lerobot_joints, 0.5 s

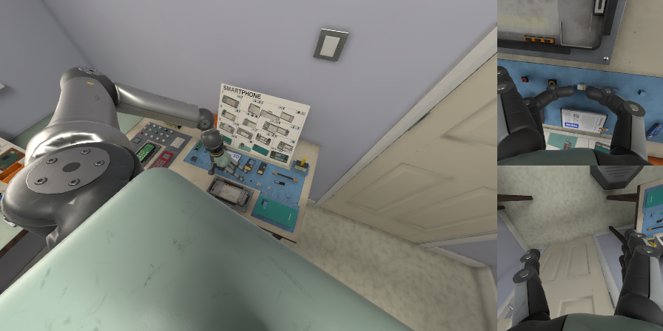R joints -2 133 14 120 -74 41 42, 397 -398 1214, 0 0 -100, 0 100 0, 126, tips 0 -75 145, 23 74 147, 0 74 147, -23 74 147. L joints 76 70 -113 110 -51 -12 44, 391 356 795, 3 -12 -99, -17 98 -12, 15, tips 0 17 129, 23 -102 130, 0 -16 131, -23 -103 129. Torso joints 790. Base. Head 33 58. Camera 112 38 1502, 44 29 -85, 55 -84 0
{"right_j1.pos": -2.1, "right_j2.pos": 132.5, "right_j3.pos": 14.4, "right_j4.pos": 119.9, "right_j5.pos": -73.9, "right_j6.pos": 41.3, "right_j7.pos": 42.4, "right_grip.pos": 100, "right_thumb_x.pos": 0.0, "right_thumb_y.pos": -75.3, "right_thumb_z.pos": 145.1, "right_index_x.pos": 23.0, "right_index_y.pos": 73.6, "right_index_z.pos": 146.7, "right_middle_x.pos": 0.0, "right_middle_y.pos": 73.6, "right_middle_z.pos": 146.7, "right_ring_x.pos": -23.0, "right_ring_y.pos": 73.6, "right_ring_z.pos": 146.7, "left_j1.pos": 76.2, "left_j2.pos": 70.5, "left_j3.pos": -113.4, "left_j4.pos": 110.2, "left_j5.pos": -51.0, "left_j6.pos": -11.7, "left_j7.pos": 44.4, "left_grip.pos": 12, "left_thumb_x.pos": 0.0, "left_thumb_y.pos": 16.9, "left_thumb_z.pos": 129.3, "left_index_x.pos": 23.0, "left_index_y.pos": -102.2, "left_index_z.pos": 129.6, "left_middle_x.pos": 0.0, "left_middle_y.pos": -15.7, "left_middle_z.pos": 130.6, "left_ring_x.pos": -23.0, "left_ring_y.pos": -102.6, "left_ring_z.pos": 129.2, "t1.pos": 790.0, "forward.pos": 0.0, "left.pos": 0.0, "turn_left.pos": 0.0, "pan.pos": 33.1, "tilt.pos": 58.0}

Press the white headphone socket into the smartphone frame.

{"right_j1.pos": -2.1, "right_j2.pos": 132.5, "right_j3.pos": 14.4, "right_j4.pos": 119.9, "right_j5.pos": -73.9, "right_j6.pos": 41.3, "right_j7.pos": 42.4, "right_grip.pos": 100, "right_thumb_x.pos": 0.0, "right_thumb_y.pos": -75.3, "right_thumb_z.pos": 145.1, "right_index_x.pos": 23.0, "right_index_y.pos": 73.6, "right_index_z.pos": 146.8, "right_middle_x.pos": 0.0, "right_middle_y.pos": 73.6, "right_middle_z.pos": 146.8, "right_ring_x.pos": -23.0, "right_ring_y.pos": 73.6, "right_ring_z.pos": 146.8, "left_j1.pos": 75.7, "left_j2.pos": 70.3, "left_j3.pos": -113.5, "left_j4.pos": 110.0, "left_j5.pos": -50.6, "left_j6.pos": -11.9, "left_j7.pos": 44.3, "left_grip.pos": 4, "left_thumb_x.pos": 0.0, "left_thumb_y.pos": 11.9, "left_thumb_z.pos": 129.3, "left_index_x.pos": 23.0, "left_index_y.pos": -102.5, "left_index_z.pos": 129.4, "left_middle_x.pos": 0.0, "left_middle_y.pos": -10.7, "left_middle_z.pos": 130.5, "left_ring_x.pos": -23.0, "left_ring_y.pos": -102.0, "left_ring_z.pos": 129.9, "t1.pos": 790.0, "forward.pos": -0.2, "left.pos": 0.1, "turn_left.pos": 0.0, "pan.pos": 33.1, "tilt.pos": 58.0}
